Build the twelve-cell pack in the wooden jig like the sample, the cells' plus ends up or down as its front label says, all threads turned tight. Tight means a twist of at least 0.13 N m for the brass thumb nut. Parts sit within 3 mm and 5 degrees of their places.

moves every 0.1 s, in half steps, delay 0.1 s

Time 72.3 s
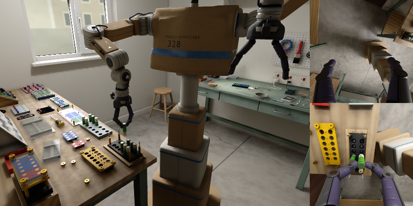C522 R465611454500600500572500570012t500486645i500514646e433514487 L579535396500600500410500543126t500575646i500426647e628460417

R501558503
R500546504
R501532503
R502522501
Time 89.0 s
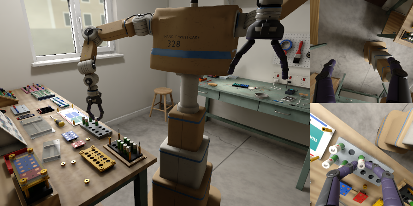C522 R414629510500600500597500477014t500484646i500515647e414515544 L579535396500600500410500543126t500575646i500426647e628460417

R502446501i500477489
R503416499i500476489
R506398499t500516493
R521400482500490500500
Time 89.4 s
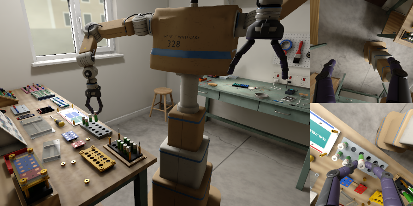C522 R414615510500600500597500477012t500485645i500514646e414510550 L579535396500600500410500543126t500575646i500426647e628460417

R539422461501478498500
R558452437501466498500
R573480421502456501500
R579496415502452501500e492514389
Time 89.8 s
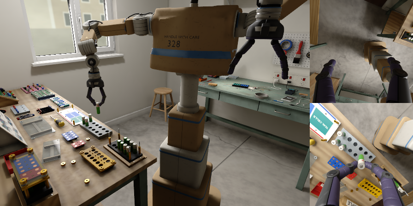C522 R423602500500600500600500496012t500485645i500514646e413506548 L579535396500600500410500543126t500575646i500426647e628460417

R579498415501452498500e502508381
R577496418501454498500
R580496418500452500500
R579496419498454499500e531502387
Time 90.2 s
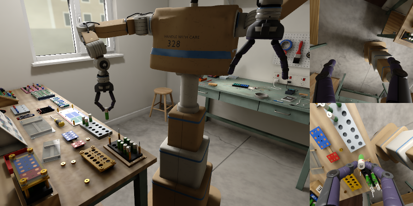C522 R440602482500600501595500531012t500485645i500514646e413509524 L579535396500600500410500543126t500575646i500426647e628460416

R580498418498452499500e542494384
R574498419498452499500e551496393
R567502426498454499500
R548516450498470499500
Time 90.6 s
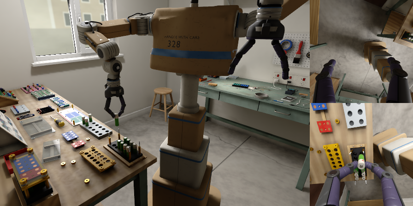C522 R456602464500600500578500563012t500485645i500514646e422509500 L579535396500600500410500543126t500575646i500426647e628460417

R525528478500490500500
R508520495
R502508501
R499500502497500501500
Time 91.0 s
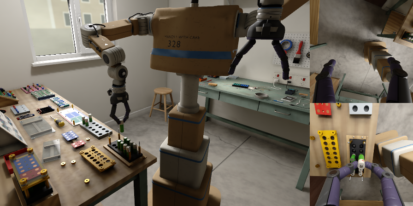C522 R461607459500600501572499570012t500485645i500514646e428512491 L579535396500600500410500543126t500575646i500426647e629460417

hold
R501498503
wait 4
R500498504
R499498506
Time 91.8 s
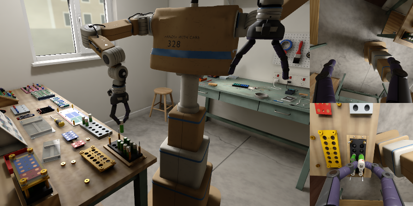C522 R461607459500600500572500570012t500485645i500514646e428512491 L579535396500600500410500543126t500575646i500426647e628460417

hold
hold
hold
R502522501
R503548499
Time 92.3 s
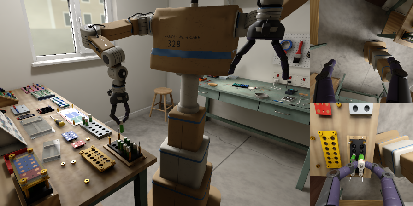C522 R461607459500600500572500570012t500485645i500514646e428512492 L579535396500600500410500543126t500575646i500426647e628460417

R503568499500500500500
R502574501500500500500
R501560503500500500500
R501538503
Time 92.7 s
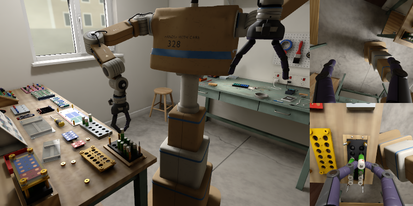C522 R461621459500600501572499570012t500485645i500514646e431521491 L579535396500600500410500543126t500575646i500426647e628460417

R501526503
R501520503
R502510501
R501502503
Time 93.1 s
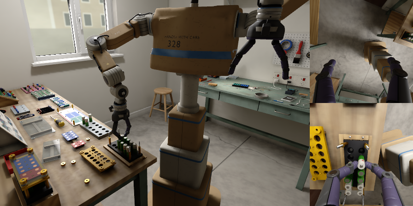C522 R461629459500600501572499570012t500485645i500514646e433526491 L579535396500600500410500543126t500575646i500426647e628460417

hold
R501500503
hold
hold
R499500502500498500500t500512495i500482492
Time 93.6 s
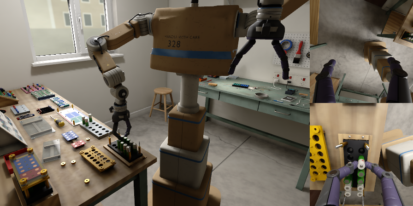C522 R461629459500600500572500570012t500485645i500514646e434526491 L579535396500600500410500543126t500575646i500426647e628460417

Rt500504499i500494498
Rt500499500i500501500
R501496503500502500500t500497500i500503500
R501476503t500496500i500503500
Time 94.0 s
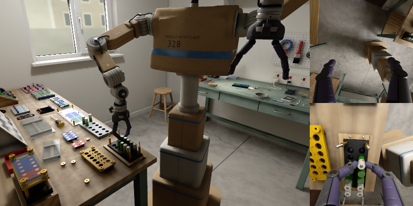C522 R461629458500600501571500570015t500484646i500516647e434526491 L579535396500600500410500543126t500575646i500426647e628460417

R498454503
R490432513500502500500t500499500e473452509
R476424523500506500500i500502500
R456446541500516500500t500499500
